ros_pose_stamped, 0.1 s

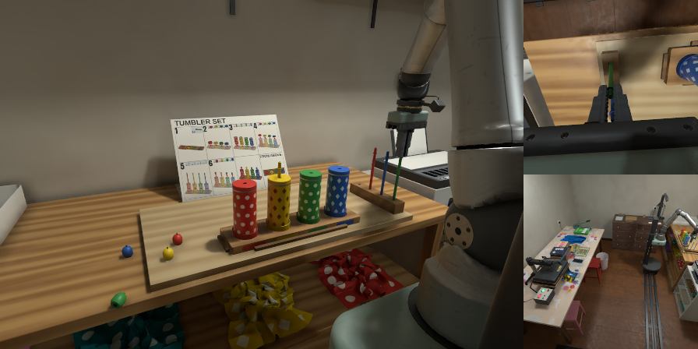R 427 -278 205, 0 0 -100, 0 100 0, 7. Base. Camera -148 447 419, 86 -40 -33, -42 -91 1
pose: {position: {x: 0.4274, y: -0.2778, z: 0.2055}, orientation: {x: -0.001, y: 1.000, z: -0.001, w: 0.000}}
gripper: {position: 0.0074}
base: {forward: 0.0000, left: 0.0000, turn_left: 0.000}

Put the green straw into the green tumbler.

pose: {position: {x: 0.4283, y: -0.2767, z: 0.2315}, orientation: {x: -0.001, y: 1.000, z: -0.001, w: 0.000}}
gripper: {position: 0.0081}
base: {forward: 0.0000, left: 0.0001, turn_left: 0.000}
